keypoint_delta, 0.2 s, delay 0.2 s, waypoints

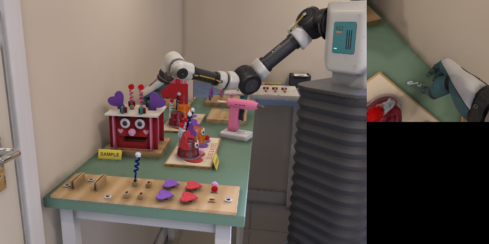R -124 387 1547, 8 99 9, -100 8 5, 16, tips 15 27 124, 14 71 126, 6 44 72, -10 41 64, -22 39 57. Base. Camera 434, 0 27 96, 100 0 0

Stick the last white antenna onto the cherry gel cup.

R499483498496501500505500500t500500500i500496500m500500501r500499502l501500502 B500500500
